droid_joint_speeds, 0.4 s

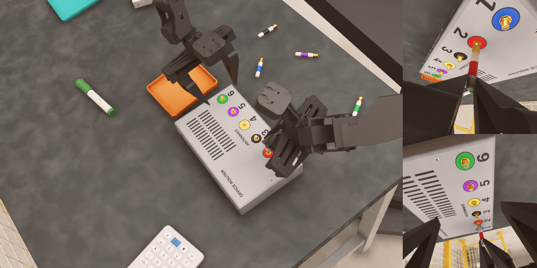R joints 25 37 68 33 67 -80, 520 -143 113, -5 53 -85, -100 -7 1, 66. L joints 42 40 70 29 31 -44, 509 -5 100, 31 -62 -72, 91 42 4, 8. Camera 708 358 916, -11 -48 -87, -83 53 -18

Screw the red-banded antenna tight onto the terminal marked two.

[0.00, 0.00, 0.00, 0.00, 0.00, 0.00, 0.01, -0.27, 0.50, -0.92, 0.61, 1.27, -1.29, 0.95]
